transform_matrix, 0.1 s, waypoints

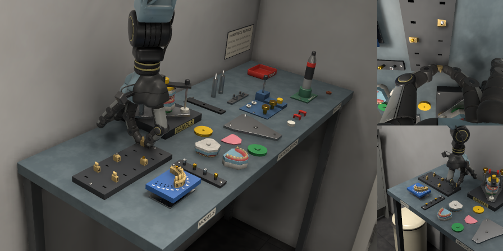R 678 282 37, 0 0 -100, 96 28 0, 9, tips 0 -17 175, 30 119 162, 0 15 178, -30 118 163. Camera -159 841 589, 68 -57 -45, -60 -79 9
matrix: -0.285 0.959 -0.003 0.678 0.959 0.285 -0.003 0.282 -0.002 -0.004 -1.000 0.037; gripper: 0.009; thumb: 0.000 -0.017 0.175; index: 0.030 0.119 0.162; middle: 0.000 0.015 0.178; ring: -0.030 0.118 0.163

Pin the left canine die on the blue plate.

matrix: -0.285 0.959 -0.002 0.678 0.959 0.285 -0.002 0.282 -0.002 -0.002 -1.000 0.041; gripper: 0.000; thumb: 0.000 -0.006 0.171; index: 0.030 0.110 0.168; middle: 0.000 -0.003 0.170; ring: -0.030 0.110 0.169
